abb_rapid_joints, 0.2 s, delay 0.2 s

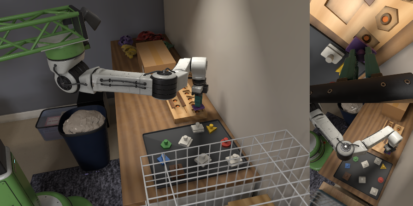R joints 49 88 -102 94 87 -78 102, 899 -98 99, 0 -1 -100, 83 56 0, 18. Torso joints 407. Base. Camera 213 -928 852, 38 73 -57, 86 -50 -7
MoveAbsJ [49.0,88.2,-102.2,94.3,86.9,-78.2,101.6], vmax, fine, tool0;
g_MoveTo 18.4;
Set_torso [407.5];
Set_base [0.0,0.0,0.0];

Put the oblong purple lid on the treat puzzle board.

MoveAbsJ [46.1,86.1,-102.8,91.4,85.4,-77.6,105.9], vmax, fine, tool0;
g_MoveTo 0.0;
Set_torso [408.3];
